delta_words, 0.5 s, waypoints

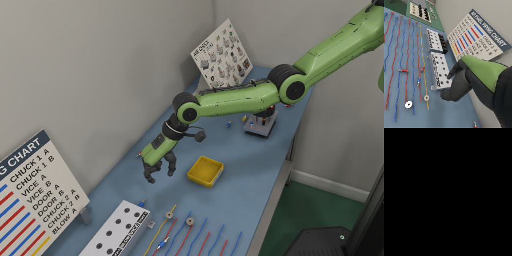R -136 681 594, 0 100 0, -90 0 -44, 23, tips 15 20 124, 15 73 125, 6 43 74, -10 41 66. Base. Camera 898, -4 65 76, 100 7 0

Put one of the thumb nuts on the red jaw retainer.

R down 127 tipaway 0 open 1t500500500i500500500m500500500r500500499 B500500500
